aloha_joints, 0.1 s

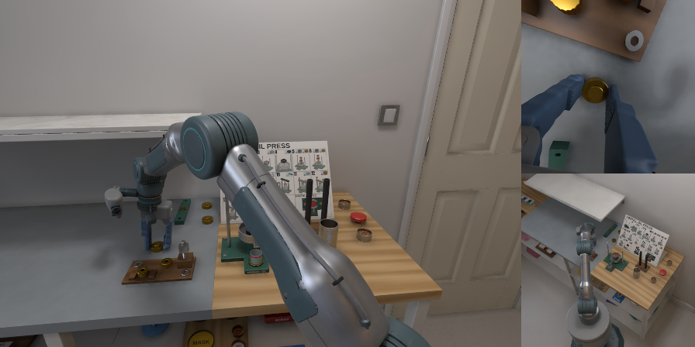R joints -38 46 71 7 58 34, 562 449 19, 0 13 -99, -1 99 13, 40. Torso joints 71. Base. Camera -180 167 515, 93 -8 -35, -9 -100 -1
[-0.664, 0.799, 1.242, 0.122, 1.014, 0.594, 0.44, 0.071, 0.000, 0.000, 0.000]

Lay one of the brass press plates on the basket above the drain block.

[-0.663, 0.795, 1.240, 0.122, 1.019, 0.594, 0.33, 0.071, 0.000, 0.000, 0.000]
